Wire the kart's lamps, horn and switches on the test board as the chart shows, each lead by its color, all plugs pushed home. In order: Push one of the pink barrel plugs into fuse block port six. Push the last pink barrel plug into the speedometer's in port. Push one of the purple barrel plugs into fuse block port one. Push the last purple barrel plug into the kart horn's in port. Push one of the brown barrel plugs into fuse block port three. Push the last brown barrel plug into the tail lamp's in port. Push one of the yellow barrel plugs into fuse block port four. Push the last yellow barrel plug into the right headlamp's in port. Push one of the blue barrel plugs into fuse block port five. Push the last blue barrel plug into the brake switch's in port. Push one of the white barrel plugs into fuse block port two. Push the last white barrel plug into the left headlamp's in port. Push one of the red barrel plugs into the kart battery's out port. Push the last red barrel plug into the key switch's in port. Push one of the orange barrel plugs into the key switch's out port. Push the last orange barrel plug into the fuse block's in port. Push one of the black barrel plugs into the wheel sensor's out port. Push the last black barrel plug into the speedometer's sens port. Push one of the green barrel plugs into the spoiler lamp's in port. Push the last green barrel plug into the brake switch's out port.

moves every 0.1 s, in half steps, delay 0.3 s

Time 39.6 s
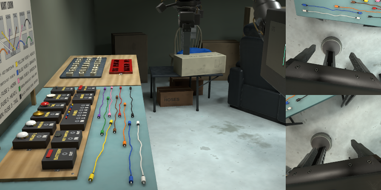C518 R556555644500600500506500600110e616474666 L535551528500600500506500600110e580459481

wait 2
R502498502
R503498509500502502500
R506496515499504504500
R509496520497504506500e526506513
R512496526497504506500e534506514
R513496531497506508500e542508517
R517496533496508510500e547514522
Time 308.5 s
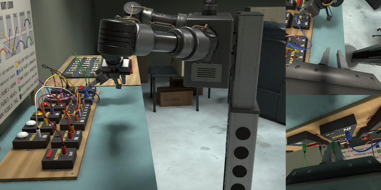C518 R428617646418557507491500400011e484531686 L474594587508577564599501487023e482533482

hold
R500506500
R498514498
R498520498500498500500
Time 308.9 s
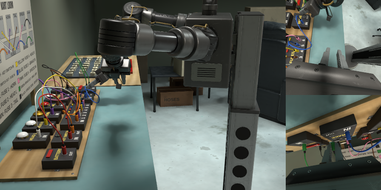C518 R428617646418557507491500400011e484531686 L474594587508577564599501487023e482533482

R500520500
R500520502
R500522500500500500500e498528510
R500526500e498534512
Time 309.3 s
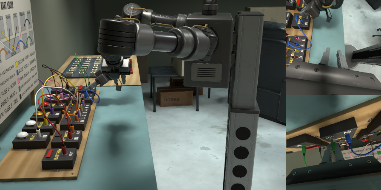C518 R427620646418558506492500400011e484533686 L474594587508577564599501487023e482533482

R500530500e498538514
hold
hold
hold
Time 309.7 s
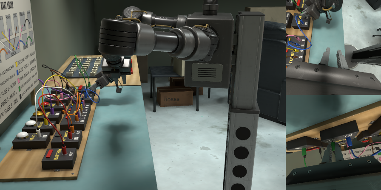C518 R427623646417556507492500400011e484539688 L475594587507577564599501487023e482533482

hold
R500522500
R500524500
hold
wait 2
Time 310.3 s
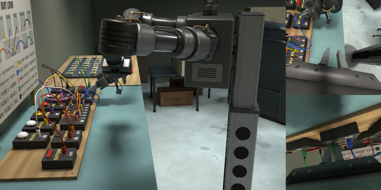C518 R427623646417555507492500400011e484540688 L475594587507577564599501487023e482533482

R500512500
R500500500
R500498500
hold
hold
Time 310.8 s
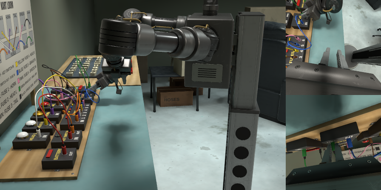C518 R427623646418556507492500400011e484539688 L475594587508577564599501487023e482534482

hold
R500498500
hold
R500498500500500500510
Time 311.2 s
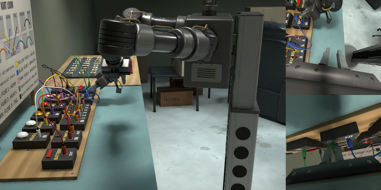C518 R427622646419558506492500400011e484539689 L474594587508577564599501487023e482533481

R500498500500500500508
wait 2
R504498501 L500500498500502502517
R510494500 L499500494501508506500
R523482498 L498500486503518517500
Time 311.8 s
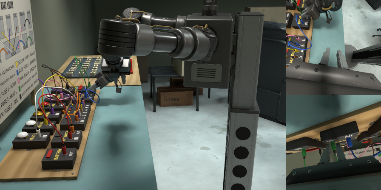C518 R427622646419558507492500400019e484538689 L474594587508577564599501487023e482533482

R537470496 L498500477504528527500
R552454494500498500521 L497500469504538535500
R562442492500494502500e507436469 L496500463505544541500
R565432485500488502500e513414458 L494500461505546545500
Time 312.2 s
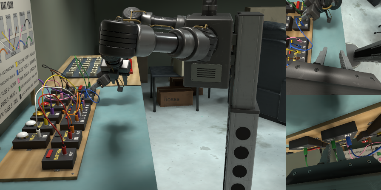C518 R431619646419558506492500400019e484536688 L474594584507576564597510477040e484534479

R562424472502480502500e520404467 L494498461505546545500
R554418458502472502500e526410490 L494498461505548545500
R544412444500464502500e533418522 L494500463504548547500
R535410435499460504500e532436550 L494500463504548547500
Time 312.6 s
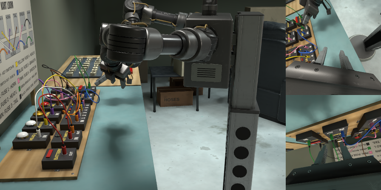C518 R443607643418557500500499400040e486522683 L473594577504576565579537451040e490536473

R532408432499458504500 L494500463502546547500
R532410432499458504500 L492500462502546547500
R529414434499460504500 L492500462502548547500
R525428445497466504500 L492500460502548547500
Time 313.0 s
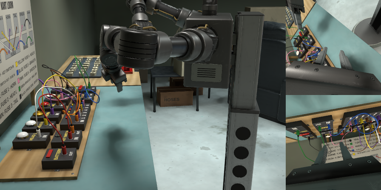C518 R451590631419555480524500403040e492509689 L472594570502575566545559433040e498539467

R519450461498476502500 L494500461500546547500
R510470477498486500500 L494500463500546549500
R504486488500492500500 L494500463500546549500
R500496498 L494500461500546549500
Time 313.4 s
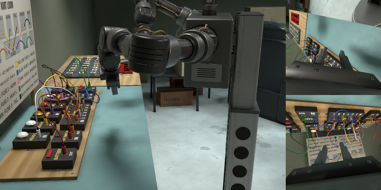C518 R455576621424553462545500411040e496506699 L470594562499574567502567426040e505542462

L494500461500546547500
L494498463498546548500
L494500463498546548500
L494500461498544548500
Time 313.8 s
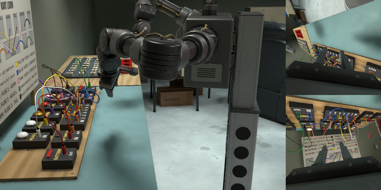C518 R456575619426553460548500412040e497506701 L469594554496573568459561433040e512544459

L494500461498544548500
L494500461496544550500
L492500460496546550500
L494500463496544548500
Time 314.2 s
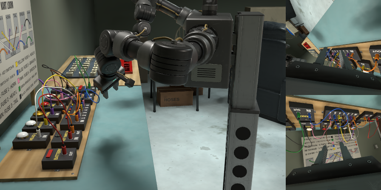C518 R456575619426553460548500412040e497506701 L468594547494572569424542450040e519547456

L493500466497542544500
L496500473496534536500
L497500479496524526500
L498498488497512516500
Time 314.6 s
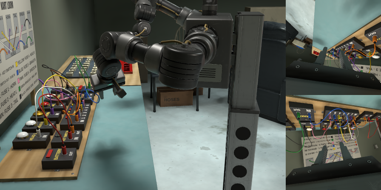C518 R456575619426553460548500412040e497506701 L466594540491571570404513474040e525548454

L499498496
hold
hold
hold
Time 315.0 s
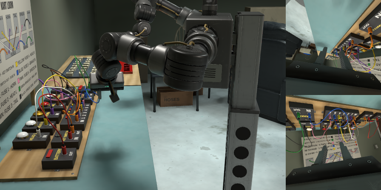C518 R456575619426553460548500412040e497506701 L466594537490571570401500485040e527549454

hold
hold
hold
hold
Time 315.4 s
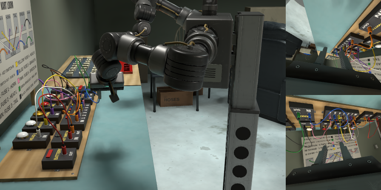C518 R456575619426553460548500412040e497506701 L466594537490571570401500485040e527549454

hold
hold
hold
hold
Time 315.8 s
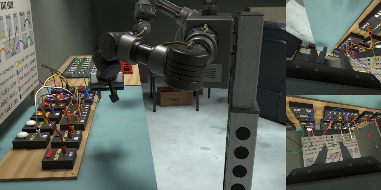C518 R456575619426553460548500412040e497506701 L466594537490571570401500485040e527549454

done
